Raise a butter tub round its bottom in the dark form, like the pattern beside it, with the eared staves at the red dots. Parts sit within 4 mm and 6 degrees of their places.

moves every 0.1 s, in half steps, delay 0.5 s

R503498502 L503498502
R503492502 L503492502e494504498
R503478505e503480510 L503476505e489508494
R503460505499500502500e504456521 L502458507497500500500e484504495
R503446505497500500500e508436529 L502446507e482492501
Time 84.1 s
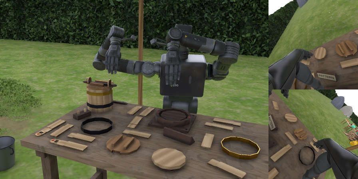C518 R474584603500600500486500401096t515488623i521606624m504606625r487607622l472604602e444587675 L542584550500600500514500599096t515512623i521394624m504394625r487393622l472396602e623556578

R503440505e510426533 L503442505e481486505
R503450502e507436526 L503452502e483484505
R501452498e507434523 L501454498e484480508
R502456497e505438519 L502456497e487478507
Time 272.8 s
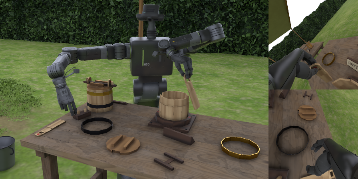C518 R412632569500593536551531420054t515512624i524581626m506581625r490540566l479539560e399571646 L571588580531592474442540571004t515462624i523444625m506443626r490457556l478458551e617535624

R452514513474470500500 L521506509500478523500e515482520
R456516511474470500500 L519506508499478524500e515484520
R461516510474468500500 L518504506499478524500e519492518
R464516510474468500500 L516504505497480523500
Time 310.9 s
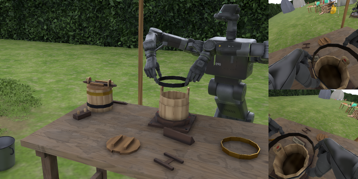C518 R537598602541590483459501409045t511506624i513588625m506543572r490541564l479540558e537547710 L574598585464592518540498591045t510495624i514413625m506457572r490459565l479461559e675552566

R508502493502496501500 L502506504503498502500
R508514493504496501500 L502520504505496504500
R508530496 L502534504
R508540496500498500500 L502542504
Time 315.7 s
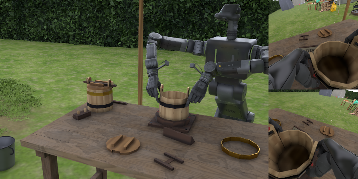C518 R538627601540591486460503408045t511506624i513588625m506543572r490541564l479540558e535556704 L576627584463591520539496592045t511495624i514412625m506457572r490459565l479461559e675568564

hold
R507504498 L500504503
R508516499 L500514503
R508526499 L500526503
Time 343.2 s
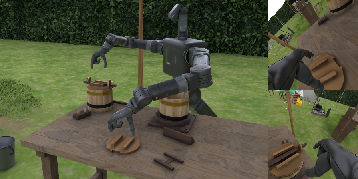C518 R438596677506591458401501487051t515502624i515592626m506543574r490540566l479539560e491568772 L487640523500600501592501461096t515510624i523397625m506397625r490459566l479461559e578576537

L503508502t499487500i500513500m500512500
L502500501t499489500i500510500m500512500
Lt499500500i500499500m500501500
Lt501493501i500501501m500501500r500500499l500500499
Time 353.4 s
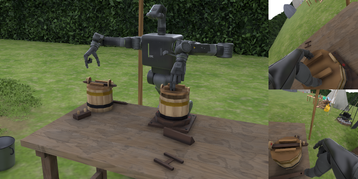C518 R427596684527591467421501439051t515502624i515592626m506543574r490540566l479539560e425567793 L558608593501600500539500592073t515497625i523409626m507408625r490457556l478458551e641564645

hold
Rt505502501i500503499m500500501
Rt531520500i502517496m500499515r500499505l500500501
Rt553546487i506531489m498529545r498509535l500500514
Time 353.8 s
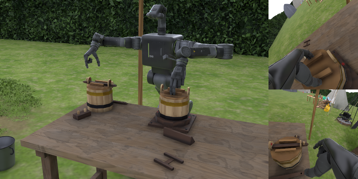C518 R427596684527591467421501439051t515502624i515592626m506543574r490540566l479539560e425567793 L558612593501600500539500592073t515497625i523409626m507408625r490457556l478458551e641565645

Rt550569468i508539480m497581544r494551553l492522540
Rt517576455i509532478m499601513r493595530l483564536
Rt488560461i506519484m501575485r493588500l481576512
Rt480533478i503509491r499550482l488556489
Rt490510494i500501500m500507495l498518491
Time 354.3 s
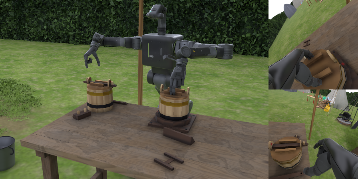C518 R427596684527591467421501439049t525506626i516597624m506542578r490540567l479539560e425567793 L558612593501600500539500592073t515497625i523409626m507408625r490457556l478458551e641565645

Rt497494506i494478518m499480513r502494504l500504497
Rt494479513i491445530m499432515r503455517l502481510
Rt484466512i492420522m501404482r505413496l511441505
Rt472457502i497430507m503425454r506416459l516427478
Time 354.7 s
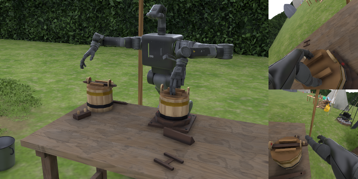C518 R427596684527591467421501439030t566597577i526640600m504644610r482632609l461606598e425567793 L558612593501600500539500592073t515497625i523409626m507408625r490457556l478458551e641565645

Rt472462496i501460497m502467454r505452447l513448461
Rt481477494i501485497l508482466
Ri500496499l503498486
Rt497497498i500496499r500500497l501500494
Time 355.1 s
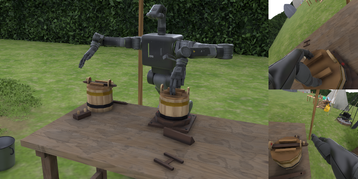C518 R427596684527591467421501439009t557594583i520618618m503619623r484623614l461611595e425567793 L558612593501600500539500592073t515497625i523409626m507408625r490457556l478458551e641565645

R519512502502502501500t498498498i500498500l500501496 L500500500t501490500i500505500m500505500
R553534501506506505500i500498499 Lt501500500i500500501m500501500
R580552499509508507500 Lt500501500i500499500m500499500
R589558496509510507500t499500499 Lt500501500i500498500m500498500
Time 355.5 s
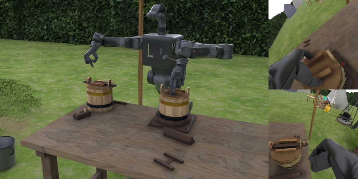C518 R427596684527591467421501439000t525547583i517551625m506544575r490540568l477538565e425567793 L558612593501600500539500592073t515497625i523409626m507408625r490457556l478458551e641565645

R589560494511510506500 L502484501t500501500i500498500m500498500
R587560490511508506500 L500454503t500502500i500497500m500497500
R585560483512508507500e503514403 L499434502t500509500i500492500m500491500r500501504l500501503e496480502
R581562477512508507500e511514389 L498436503497502500500m500491500
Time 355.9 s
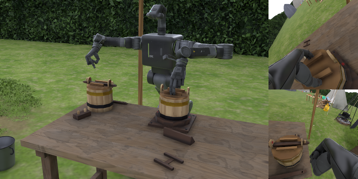C518 R432600684525592468420501440000t522544581i517548624m506544575r490540566l477539560e424568792 L558612593501600500539500592074t515498625i524408626m507408625r490457556l478458551e641565645

R577562466514508508500 L498452506496506499500t500506499i500495499r500502507l501502506
R573564458515510507500 L497470510497512498500l500501503
R568564449517512508500 L496484515498516499500r500499503l500500503
R562564444520512510500 L494498521502516501500t500501500i500497499r500500502l500500502
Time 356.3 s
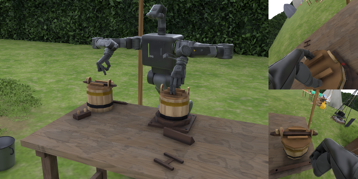C518 R452614683517595474416501447000t522544580i518546624m506544575r490540566l477539560e424572774 L558607593501600500539500592081t515501625i524404626m507405625r490457556l478458551e641563645

R556562445521512512500e568526381 L494504523502514501500r500500502
R548560451521514512500e572522396 L497504520502514501500r500501502
R533544468517512511500 L498502516504510501500l501500501
R515522487
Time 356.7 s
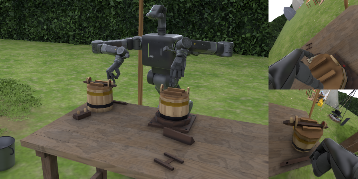C518 R468628676511598483412501453000t522544580i518546624m506544575r490540566l477539560e430577748 L557598594502600498544501590095t515508624i524400626m507397625r490459563l478460556e641562645

hold
Ll500501501
hold
hold
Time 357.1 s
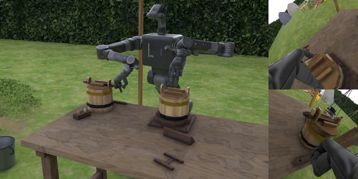C518 R478639666502600496408501460000t522544580i518546624m506544575r490540566l477539560e441581731 L556599597501600499552501585096t515509624i523399626m507397625r490459565l478460558e642562646

hold
L502498501
hold
hold
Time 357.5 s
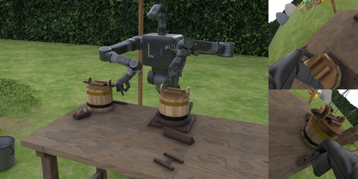C518 R479642664500600500407500463000t522544580i518546624m506544575r490540566l478539560e445583726 L556600598500600501554499584096t515509624i523399626m507397625r490460566l479461559e642562646

R500498503
hold
hold
R500528503
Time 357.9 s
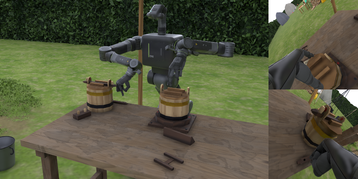C518 R480642664500600500407500462000t522544580i518546624m506544575r490540566l478539560e445583726 L556600598500600501554499584096t515509624i523399626m507397625r490460566l478461560e642562646

R500556503501500498500
R499560504
R500540503
R500522503 L500496503
R500512503
Ri500502501
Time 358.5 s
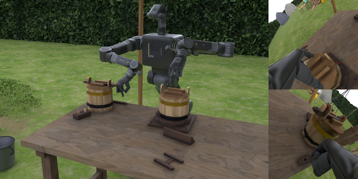C518 R480646664500600500407500463000t522544580i518546624m506544575r490540566l477539560e445584726 L556600598500600501554499584096t515509624i523399626m507397625r490460566l478461560e642562646

R500504503
R503504502
R507504501i499503501
R510504497i499504501
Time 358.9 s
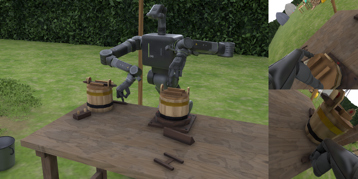C518 R480654664500600500407501462000t522544580i518545624m506544575r490540566l477539560e447590727 L556600598500600501554499584096t515509624i523399626m507397625r490460566l478461560e642562646

R512504497e510498487 L499498502
R517504495
R521502493i499504501
R523502493
